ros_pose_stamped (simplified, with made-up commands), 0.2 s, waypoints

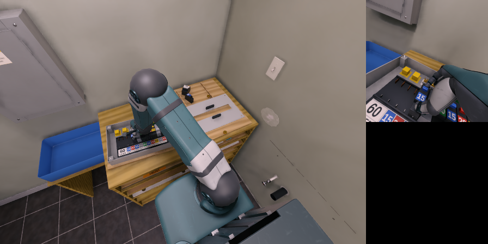R 569 226 94, 3 36 -93, 100 -8 0, 26, tips 16 17 124, 16 73 125, 6 44 63. Base. Head -24 54. Camera 4 142 871, 54 -24 -81, -41 -91 0
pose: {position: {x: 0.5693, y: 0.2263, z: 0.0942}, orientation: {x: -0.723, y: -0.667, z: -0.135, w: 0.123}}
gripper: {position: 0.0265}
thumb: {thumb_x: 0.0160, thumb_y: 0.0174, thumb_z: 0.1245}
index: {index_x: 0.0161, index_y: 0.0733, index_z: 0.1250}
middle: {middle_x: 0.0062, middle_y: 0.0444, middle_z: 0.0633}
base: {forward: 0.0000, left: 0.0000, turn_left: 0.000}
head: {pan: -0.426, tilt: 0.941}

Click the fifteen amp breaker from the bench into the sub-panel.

pose: {position: {x: 0.5683, y: 0.2250, z: 0.0782}, orientation: {x: -0.724, y: -0.666, z: -0.131, w: 0.125}}
gripper: {position: 0.0120}
thumb: {thumb_x: 0.0163, thumb_y: 0.0288, thumb_z: 0.1222}
index: {index_x: 0.0164, index_y: 0.0641, index_z: 0.1236}
middle: {middle_x: 0.0063, middle_y: 0.0445, middle_z: 0.0633}
base: {forward: -0.0001, left: 0.0000, turn_left: 0.000}
head: {pan: -0.425, tilt: 0.940}
